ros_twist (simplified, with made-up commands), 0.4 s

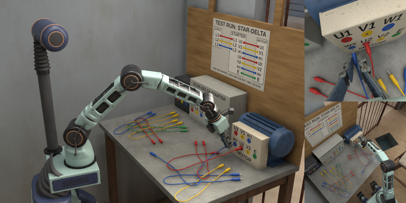R 718 -145 77, 48 9 -87, 16 -99 -1, 12. Base. Camera -121 -1508 949, 29 87 -38, 95 -32 -1

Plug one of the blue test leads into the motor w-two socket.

twist: {linear: {x: 0.038, y: 0.008, z: 0.000}, angular: {x: 0.01, y: -0.01, z: 0.00}}
gripper: {position: 0.000}
cmd_vel: {linear: {x: 0.000, y: 0.000}, angular: {z: 0.000}}
